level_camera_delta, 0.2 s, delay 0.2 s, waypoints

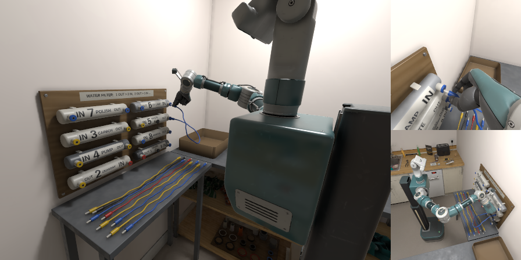R -117 145 1080, -57 80 16, 38 8 92, 1, tips 16 35 124, 16 58 125, 6 45 62, -10 43 56, -22 42 50. Base. Camera 505, 1 27 96, 100 -5 0

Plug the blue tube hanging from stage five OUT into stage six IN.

R500495501500501500499t500513496i502486495m500500501r500500500l500500500
